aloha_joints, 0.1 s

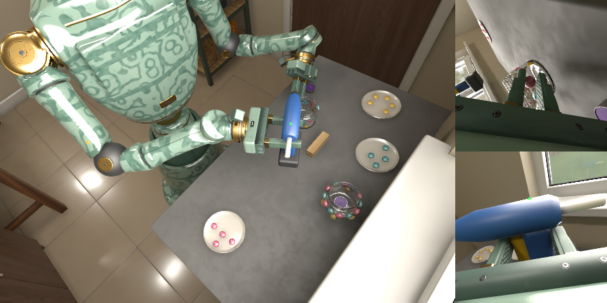R joints 52 3 -68 85 -21 -32 -103, 564 175 1036, 73 68 1, 68 -73 0, 51. L joints -1 11 43 100 116 -122 15, 367 364 842, 52 -70 -50, 22 67 -71, 18. Torso joints 342. Base. Camera 845 -118 1625, -50 19 -84, 57 80 -16
[-0.018, 0.185, 0.752, 1.744, 2.031, -2.128, 0.266, 0.16, 0.903, 0.047, -1.194, 1.488, -0.360, -0.563, -1.792, 0.46, 0.342, 0.000, 0.000, 0.000]

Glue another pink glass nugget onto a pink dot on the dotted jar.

[-0.017, 0.185, 0.750, 1.745, 2.030, -2.127, 0.267, 0.30, 0.903, 0.047, -1.194, 1.490, -0.359, -0.564, -1.793, 0.45, 0.342, 0.000, 0.000, 0.000]
